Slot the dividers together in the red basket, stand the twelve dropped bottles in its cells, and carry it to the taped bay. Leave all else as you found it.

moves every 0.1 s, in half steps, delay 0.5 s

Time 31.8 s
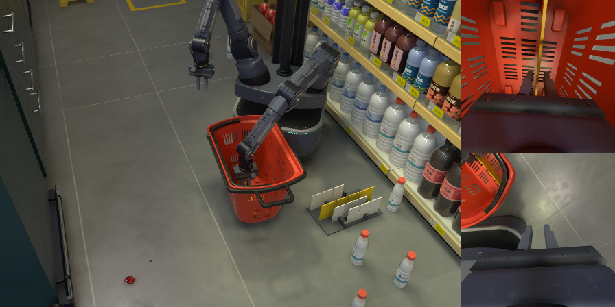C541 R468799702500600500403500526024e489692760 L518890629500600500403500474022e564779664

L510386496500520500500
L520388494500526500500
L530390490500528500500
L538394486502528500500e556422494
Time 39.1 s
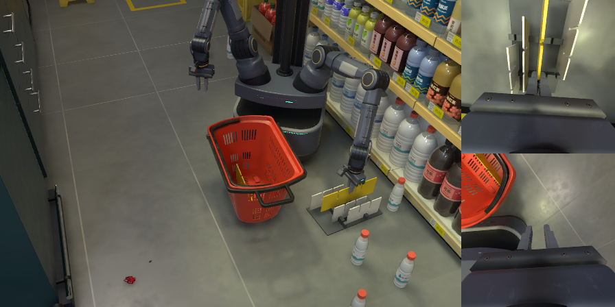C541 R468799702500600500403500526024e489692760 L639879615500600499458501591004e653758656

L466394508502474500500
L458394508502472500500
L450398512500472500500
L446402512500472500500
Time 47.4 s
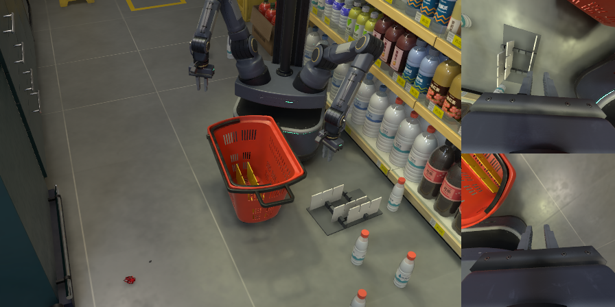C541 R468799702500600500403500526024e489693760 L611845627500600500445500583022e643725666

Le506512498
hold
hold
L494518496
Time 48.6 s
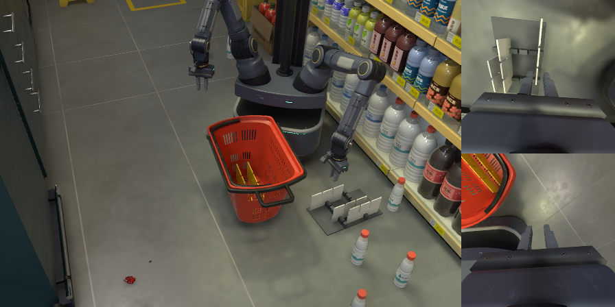C541 R468799702500600500403500526024e489693760 L620875626500600500458500591022e647747656

L500538502
L500522500
hold
hold
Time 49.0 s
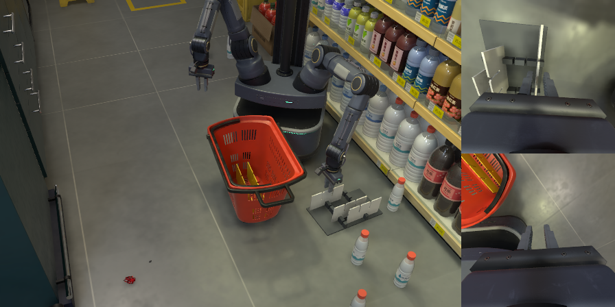C541 R468799702500600500403500526024e489693760 L617890624500600500458500591022e642761651

L500498500500500500478
hold
hold
hold
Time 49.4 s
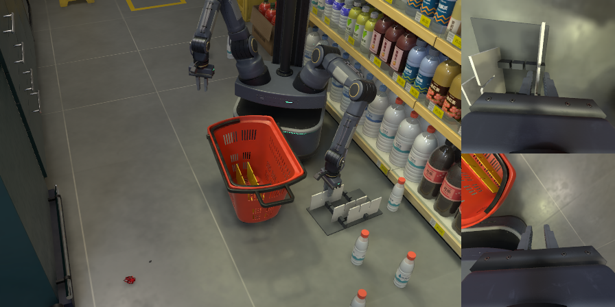C541 R468799702500600500403500526024e489693760 L617897624500600500458500591022e640768650

hold
hold
hold
hold
R516494484500500494500 L500472502e508478504
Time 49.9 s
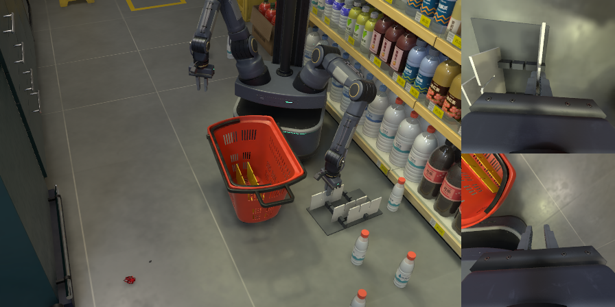C541 R468799702500600500403500526024e489693760 L617897624500600500458500591004e640768650

R532486466498502484500 L500442502e512452508
R546480448498504474500 L500410500e516428514
R554476440498504466500 L498394500e518414522
R557472436496504462500 L498384500502498502500
R559468436496506460500 L498380502506496504500
R559466436496506462500 L498382504512488510500
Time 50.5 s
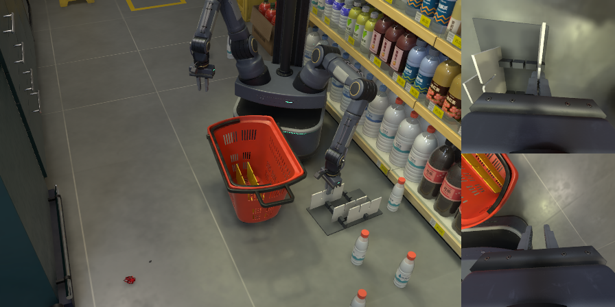C541 R470799700503600500403503526024e489693760 L617893624500600500458500591003e641766650

R561466433496506462500 L494380504520482518500
R563464433496506460500 L490380506524478524500
R559462438494506460500 L486382506526478524500
R560460440494506462500 L484384506526478524500
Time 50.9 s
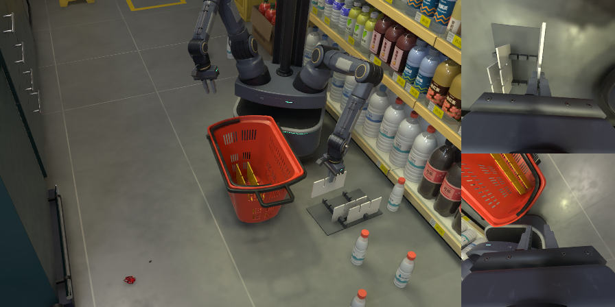C541 R481794688526596498408526529024e487694752 L616872624499600501458499591003e644749654

R562458439494506462500 L482384506526478524500e528478532
R563456437494506460500 L478384504524476526500
R561454437494506460500 L476386502524476526500
R560454440496504462500 L474390502524478526500
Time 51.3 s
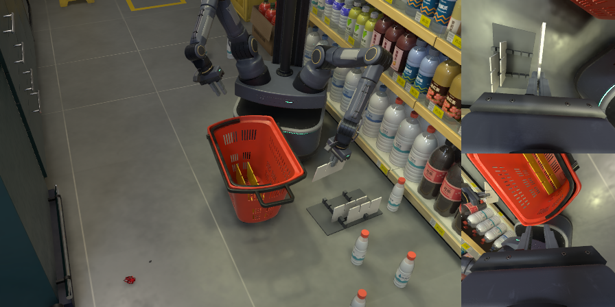C541 R492787675549587494418548531024e484696743 L615850625488599511449484585003e654736664

R560452442494504462500 L472392500526478524500
R560450442494506462500 L468394500526478524500
R560448442494506460500 L466394498526476526500
R560446442494506462500 L464400496524478526500
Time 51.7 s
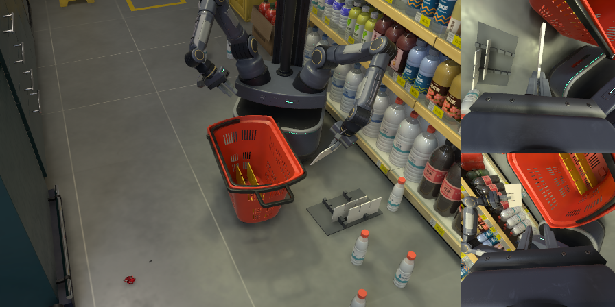C541 R506778661573568488438572532024e481699735 L611823626467591526441459569003e659730671

R556444444494506462500 L460404494524478526500
R556440444492506460500 L456406494524478526500
R552442446492506460500 L454410492526478526500e504504500
R550440446494504462500 L450414490524478526500e504508496
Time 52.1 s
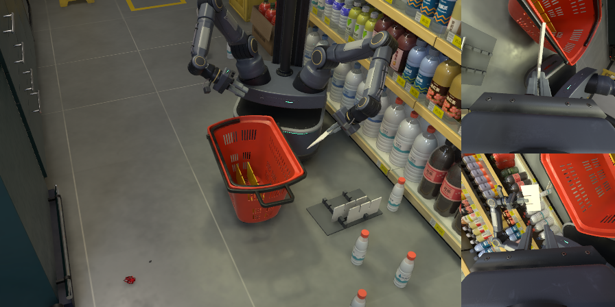C541 R519768648588545483461587531024e479703727 L605801627448578534440438550003e660726675

R546440448494504462500 L448416488524478526500
R536448458494504470500 L446422486524480526500
R526460470496504480500 L442428486524480526500
R514476484498502488500 L440432484524480526500
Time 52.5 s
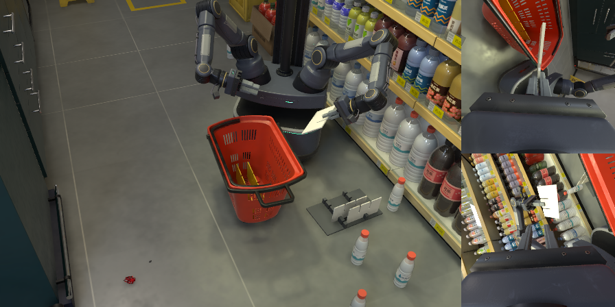C541 R530757636596519479487595528024e477708719 L596782625430561536446421529003e660725676

L436430483524482528500
L436428483524482528500
L440430484524484526500
L450434492518488520500
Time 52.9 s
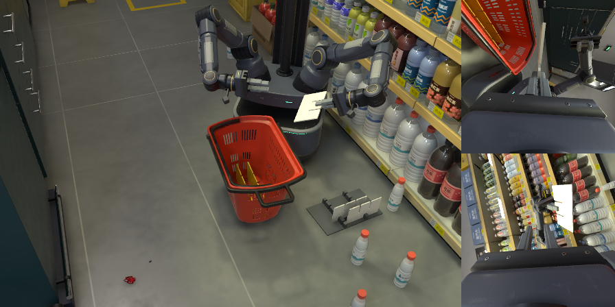C541 R539745626597496476510597524024e477714711 L586765623415541534459409507003e660725676

L464444496512492514500
L482464500
L494486500502500502500
hold
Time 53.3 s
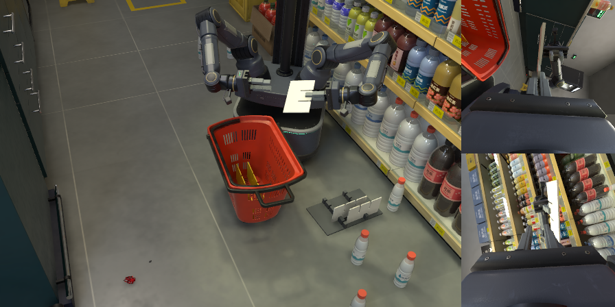C541 R540744624597492475514596523024e477715710 L573751619406518528477404486003e659726674

L500500502
hold
hold
R500498502
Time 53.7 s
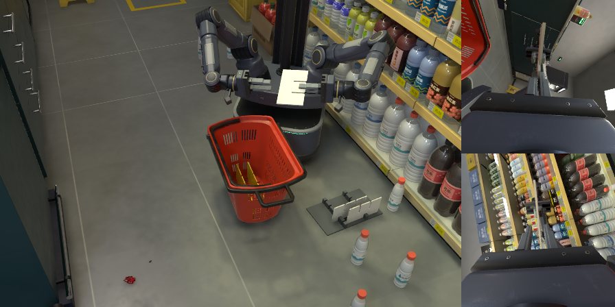C541 R540744625597492475514596523024e477715710 L566741618403508524486404478003e657725674

L500500504
hold
R500498502
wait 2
R520496500
R542496496
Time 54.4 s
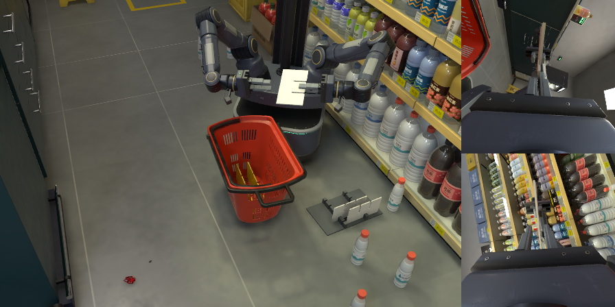C541 R540744625597492475514596523024e477715710 L566741618403508525486404477003e657725673

R552494492
R548494490
R546494490
R538496492
R522498496
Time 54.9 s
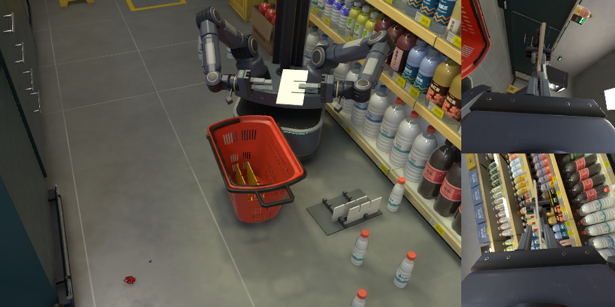C541 R543743624597492475514596523024e477715710 L566742618403508525486404477003e657725674

hold
R500498502
R500498502498500500476
hold
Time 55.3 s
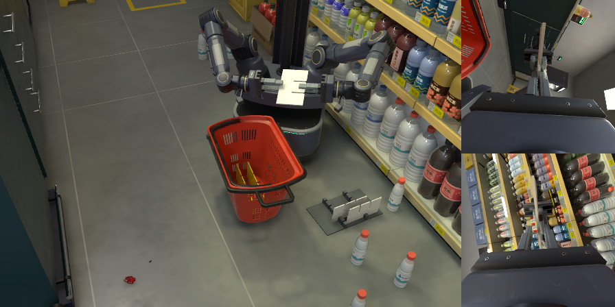C541 R553743622597492476514596523024e481715707 L566742618403508525486404477003e657725674

R500498502500500500500
hold
hold
hold
hold
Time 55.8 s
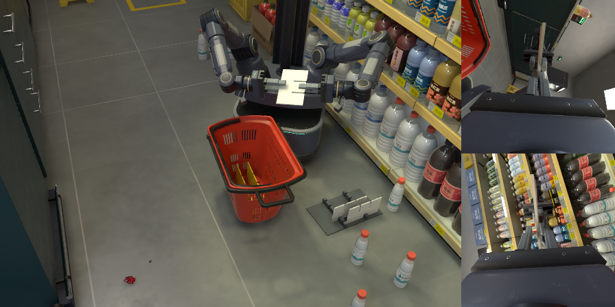C541 R555742622597492475514596523024e482715706 L566742618403508525486404477003e657725674

hold
L500498500500500500521
hold
hold
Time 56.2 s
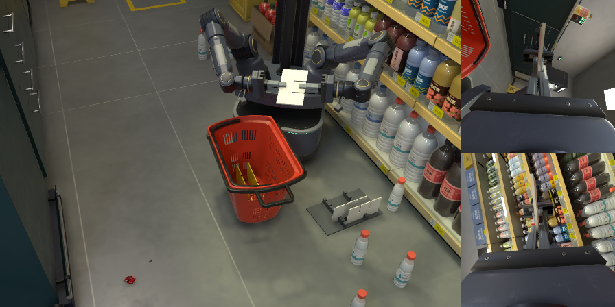C541 R555742622597492475514596523003e482715706 L566741618403508524486404477003e657725674

hold
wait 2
R484502504502500502500 L514498500
R460506510504498504500 L540496494
R438518513510498512500 L568498483494500498496
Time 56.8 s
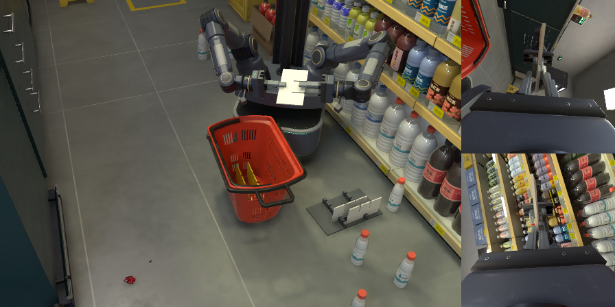C541 R555742622597492475514596523003e482715706 L566741618403508525486404477024e657725673

R426536509518498522500 L586506479484502494500
R428552503522500528500 L586524479474504488500
R436566495524502532500 L580544481470504484500
R452572490522506532500 L570564483468506480500
R462576486520508532500 L564580487468508478500
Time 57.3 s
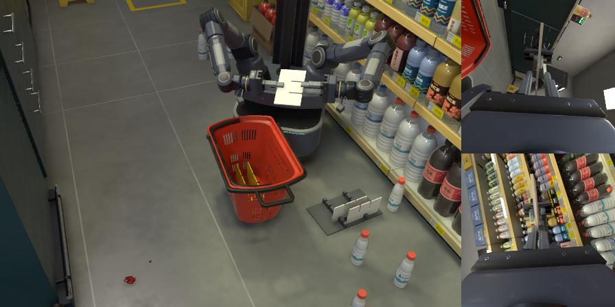C541 R551743622597494476512596524003e481715707 L570741617403508524486404477024e658725674

R470580484520508534500 L556594490468510476500
R478582484520510534500 L550602492470510474500
R484582486518512534500 L550608494472510472500
R486582488518512534500 L550610498472510472500e512520494
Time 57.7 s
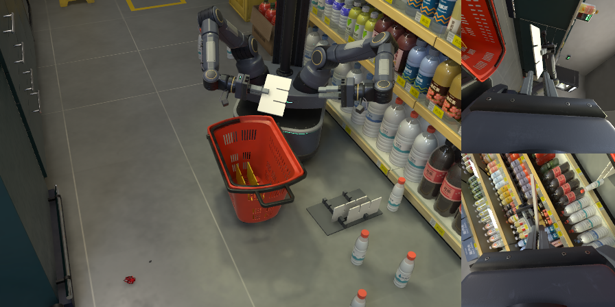C541 R537753623596515476495592538003e480714709 L587746613405518524479402493020e661727675

R490584490518512532500 L548614498474512472500
R494588490518514532500 L548614500476514470500
R494588494518516532500 L546612502478514470500
R496590498518516534500 L548612502478516470500
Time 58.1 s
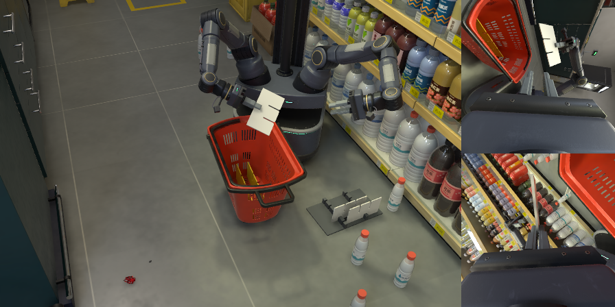C541 R530770619588540475477582552003e483714706 L599765610411539523464408516020e662731673

R498590502518516532500 L548610502478516470500
R498592506518516532500 L550608502478518468500
R498590508518516532500 L548600504480518470500
R498592512518516532500 L548596504482518470500
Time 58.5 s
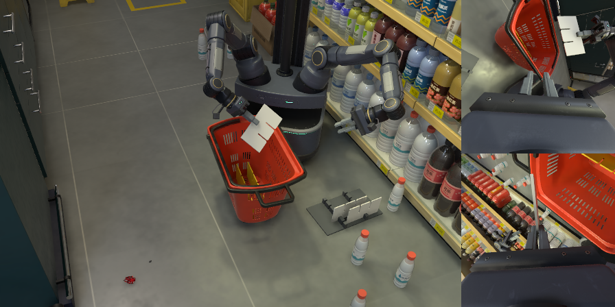C541 R528787617574562474466568565003e489715702 L609788609422559521450421536020e664735672

R498596518518516532500 L548594504482520470500
R498598522518516530500 L550594502482522468500
R498598524518518530500 L546586500482522470500
R496602528518518530500 L546584500482522470500e498520488
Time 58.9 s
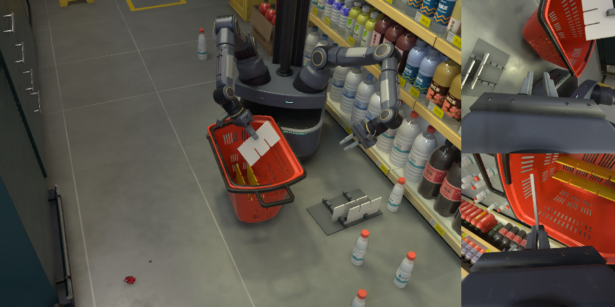C541 R528804617557578476460552576003e498716696 L618809609437575519441437551020e665738671

R496602534518518530500 L544580500484522470500
R494600536518518530500e588564471 L544574498484522472500
R494596538516516528500e584570475 L540574498484524472500
R494576530512512522500 L540572496484524472500
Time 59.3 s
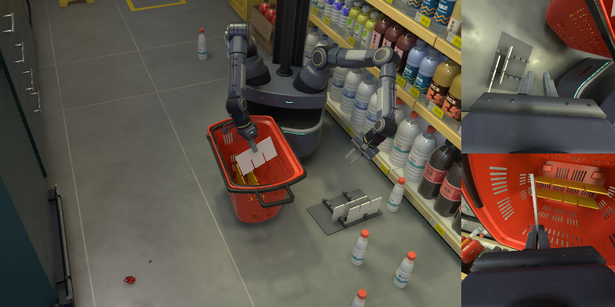C541 R527827620533593483461530587003e511721689 L630832610459590515439461569020e664741669

R496546520508508512500 L532562496486522476500
R498520510504504506500 L526550496490516482500
L518534496494510488500
hold
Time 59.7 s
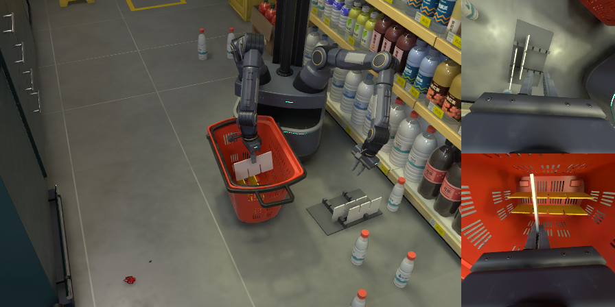C541 R526848626511599494469509594003e528732682 L639849609481598509445482582020e663745666

hold
hold
hold
L500498502
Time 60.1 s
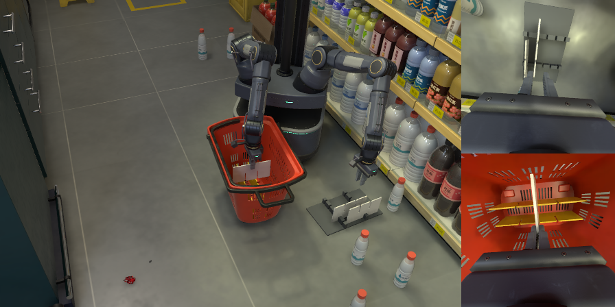C541 R526859631500600500474500597003e537741680 L646863609498600501457498590020e660749662

R500500500 L498502500
R502516500 L492518498
R502532498 L484540494
R502534498 L478564492
R500526500 L474578488
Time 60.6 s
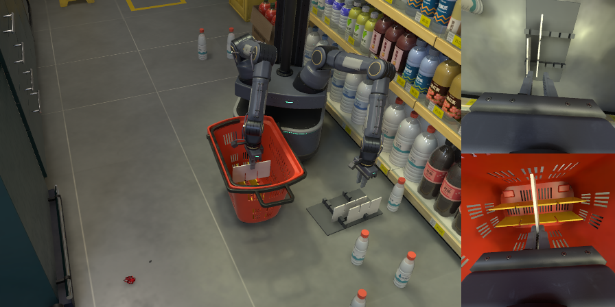C541 R526859631499600500474500597003e537741680 L647865608500600500458500591020e659750661

R500524500 L474580490
R500530500 L480574492
R500540502 L488562496
R498548504 L494552498
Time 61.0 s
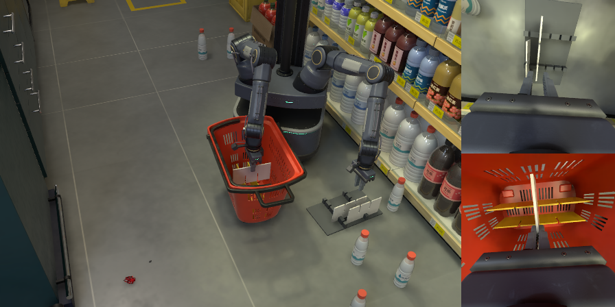C541 R526864630499600500474500597003e537743679 L645871607500600500458500591020e658753660

R498544502 L498544500
R500536500 L502536502500502500480
R500536500 L502520502
R500540502 L500506500
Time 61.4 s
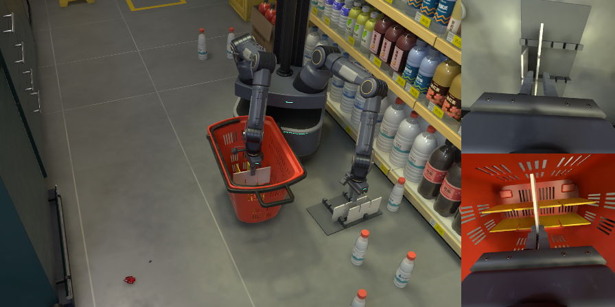C541 R526870630499600500474500597003e537748677 L640888605500600500458500591020e653767655

R500548502
R500546500
R498534500
R500520500500500498519
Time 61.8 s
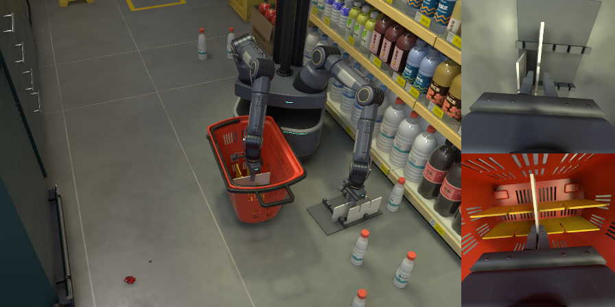C541 R526879630499600500474500597003e536756675 L640897605500600500459499591020e651777654

R500508500
hold
L500498502500500500500
hold
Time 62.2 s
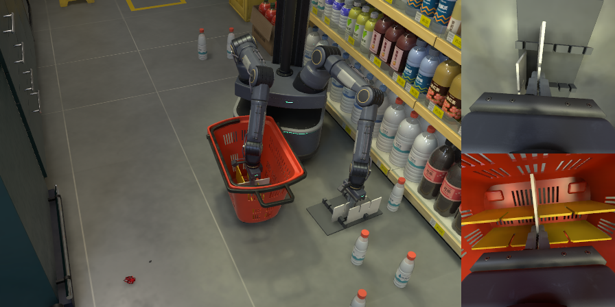C541 R526888631499600500474499597003e536764674 L640897605500600500459500591004e651778654

hold
hold
hold
R500498500
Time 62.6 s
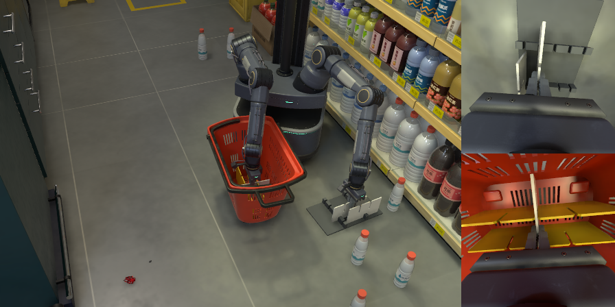C541 R526890630500600500474500597003e535767674 L640897605500600500459500591003e651778654

hold
hold
R500472500 L500472500
R500442500498500500503 L500442500
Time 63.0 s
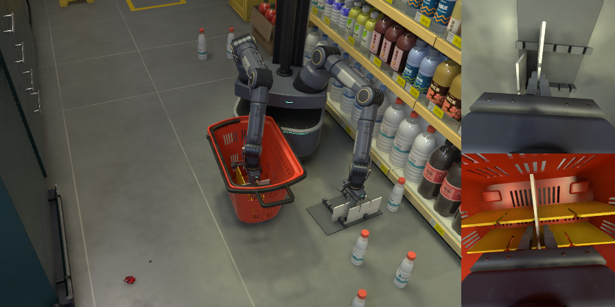C541 R526890630500600500474500597022e535767674 L640897605500600500459500591003e651777654

R502412498494496492500 L498410500
R504400498492494484500 L498394500e518416514
R504394494488492476500 L498384500502498502500
R508396490484490470500 L498384502504496504500
R506400488482488468500 L492384504512490510500
R506402486482488468500 L482382506520484518500
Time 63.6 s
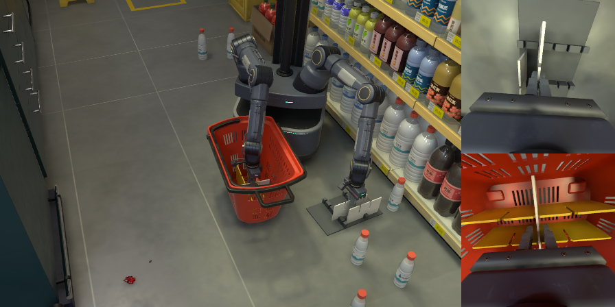C541 R526885630500600500474500597022e535762674 L640892605500600500459500591003e652773654

R506404486482488468500 L474386508524482524500
R508406486482490468500 L466390510524480524500
R506406486480490468500 L456394512526480524500
R508410486480490468500e424478539 L450400514526480524500
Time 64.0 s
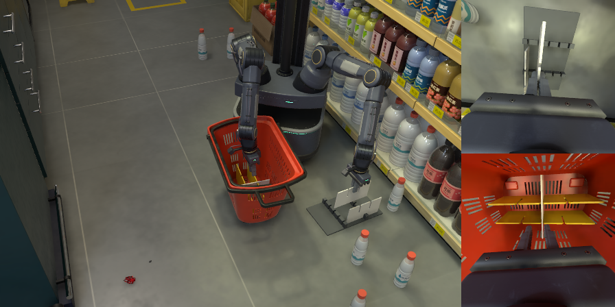C541 R527864629516598492470513594025e522741678 L640869606499600501457498591003e655754658

R506410486480488468500e430484539 L444402514526480524500
R508412488480488468500 L440406514524480524500
R506410490478490468500 L434406513526480524500
R508410492478490468500 L432410513526478524500
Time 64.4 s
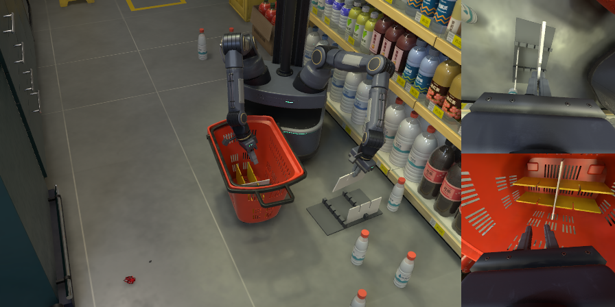C541 R528844626538590481467533589025e502729685 L635846607484597515448478583003e658745662

R508408494478490470500 L430410515526478524500
R510406496478490470500 L432408515524480526500
R510404498478490470500 L430410515524480526500e502496502
R510402500476488468500 L428410513526480524500
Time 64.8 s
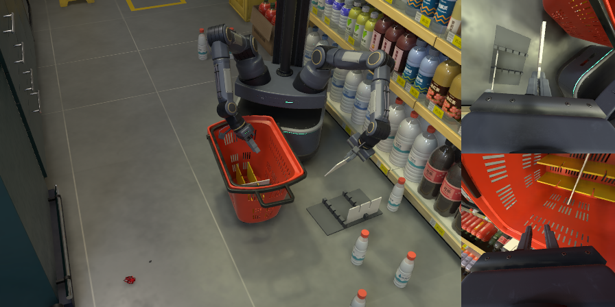C541 R530826623559576473470552580025e487725694 L624826610465589529443455569003e657741664

R510402504476488470500 L432410513526480524500
R512398506476490470500 L432406511526480524500
R514396508476490472500 L434408511524480524500
R514396510474488472500 L434408511524480524500
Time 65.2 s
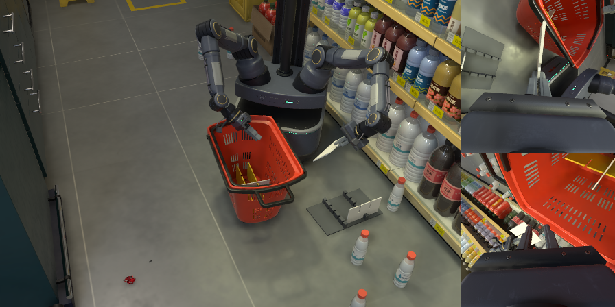C541 R532807622575557467477569569025e476724701 L610807612446576537443435550003e655738664

R514390510474488472500 L436406511524478524500
R514386510474488474500 L438404511526478526500
R518384510474488474500 L440402508524478526500
R518386508474488476500 L442402506524480524500
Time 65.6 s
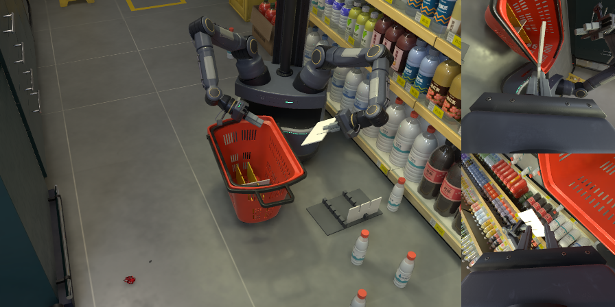C541 R534787622587534465489583554025e469724707 L596789615429558540450418529003e655736665

R514404506480490480500 L444400506524480524500
R510428504486492486500 L446404506524480524500
R506462502492496492500 L456418504520482520500
L470440502516488514500
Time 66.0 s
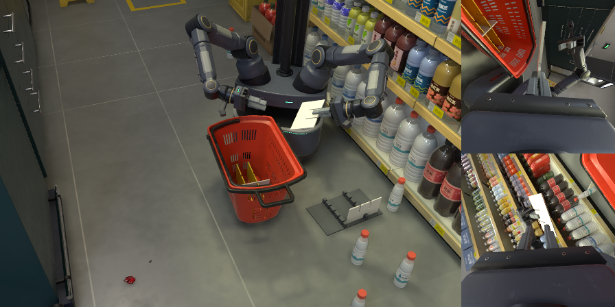C541 R537765624594511469502593537025e466723711 L582769617415537537462408507003e656731668

R500498500 L484468502508494508500
L494486502
hold
hold
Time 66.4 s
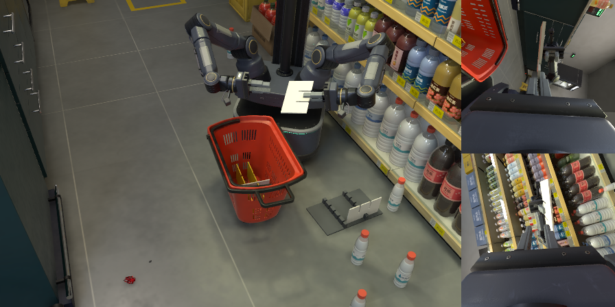C541 R540745625597494475512596524025e466723712 L571750618406517529479403486003e656726672

R520498500
R542494498
R554492496
R552494494
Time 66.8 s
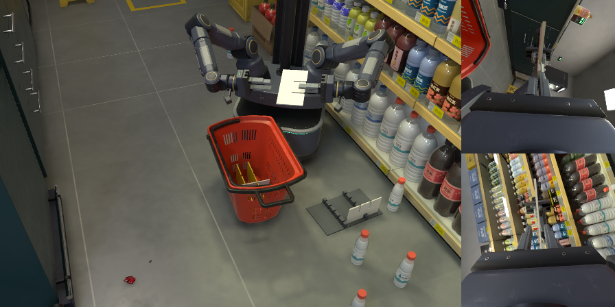C541 R540743625597492476514596523025e466723711 L566741618403508524486404477003e656724674

R546494492
R538494492
R522496496
R508498500
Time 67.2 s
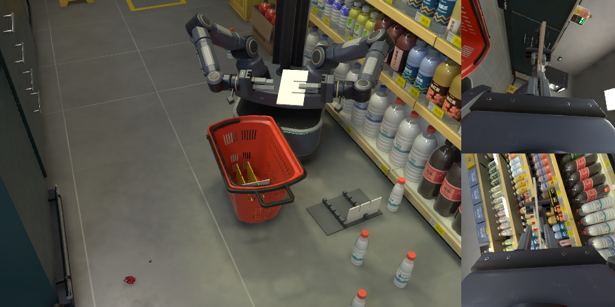C541 R543743624597492476514596523025e467723710 L566741618403508524486404478003e656724674

hold
R500498502500500500475
hold
hold
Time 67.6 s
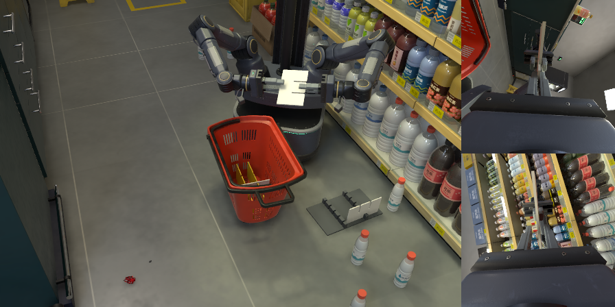C541 R554742622597492476514596523025e470723707 L566742618403508524486404478003e656724674

hold
hold
R500498500 L500500502500500500500
hold
hold
